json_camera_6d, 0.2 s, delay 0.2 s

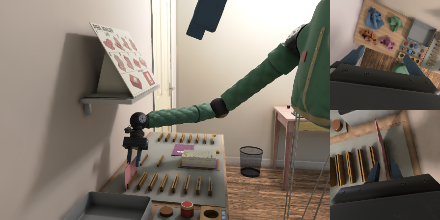R -146 244 1205, -9 92 -38, -98 -2 19, 30. L 37 -90 273, -35 91 21, 4 -20 98, 110. Base. Camera 573, -1 -98 -21
{"right": {"position": [-0.146, 0.244, 1.205], "rotation": [-0.163, -0.395, -0.904, -0.982, -0.022, 0.187], "gripper": 0.030}, "left": {"position": [0.037, -0.090, 0.273], "rotation": [-0.936, -0.351, -0.030, 0.045, -0.204, 0.978], "gripper": 0.110}, "base": [0.000, 0.000, 0.000]}

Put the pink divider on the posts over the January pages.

{"right": {"position": [-0.146, 0.245, 1.205], "rotation": [-0.163, -0.396, -0.904, -0.982, -0.023, 0.187], "gripper": 0.000}, "left": {"position": [0.037, -0.090, 0.273], "rotation": [-0.936, -0.350, -0.030, 0.045, -0.203, 0.978], "gripper": 0.110}, "base": [0.000, 0.000, 0.000]}
